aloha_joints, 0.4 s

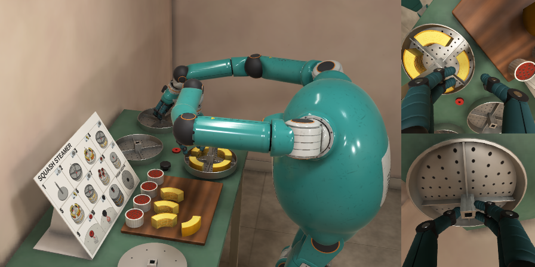R joints 81 42 -73 49 72 -59 -51, 713 -290 44, 44 -7 -89, 19 98 1, 20, tips 0 -19 145, 12 18 146, -12 18 146. L joints 92 35 -73 93 -90 89 130, 443 20 107, -1 1 -100, 59 81 0, 45, tips 0 32 145, 12 -31 146, -12 -31 146. Torso joints 482. Base. Camera -160 1551 1097, 31 -82 -49, -93 -36 2
[1.607, 0.617, -1.277, 1.625, -1.577, 1.556, 2.274, 0.36, 0.000, 0.032, 0.145, 0.012, -0.031, 0.146, -0.012, -0.031, 0.146, 1.416, 0.741, -1.267, 0.848, 1.254, -1.022, -0.893, 0.16, 0.000, -0.019, 0.145, 0.012, 0.018, 0.146, -0.012, 0.018, 0.146, 0.482, 0.000, 0.000, 0.000]

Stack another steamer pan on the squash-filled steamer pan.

[1.622, 0.622, -1.267, 1.624, -1.561, 1.570, 2.273, 0.29, 0.000, 0.027, 0.145, 0.012, -0.026, 0.146, -0.012, -0.026, 0.146, 1.415, 0.742, -1.267, 0.850, 1.253, -1.022, -0.892, 0.04, 0.000, 0.005, 0.133, 0.012, -0.004, 0.137, -0.012, -0.004, 0.137, 0.482, 0.000, 0.000, 0.000]
